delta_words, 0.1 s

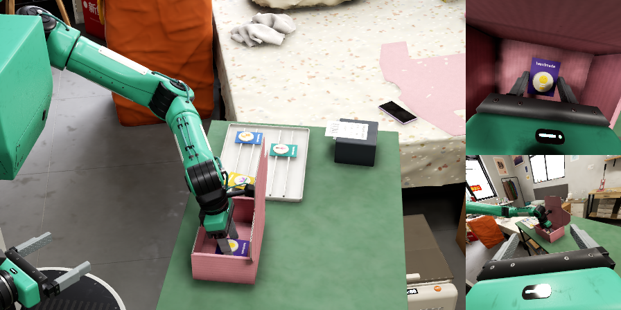R -338 994 1043, 68 7 73, 73 -1 -69, 110. L -31 1270 1356, 27 96 -4, -16 0 -99, 61. Base. Camera 1290, -1 59 80, 100 2 0

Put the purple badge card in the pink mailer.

R right 0 tipaway 0 L right 0 tipaway 0 open 15 B500500500
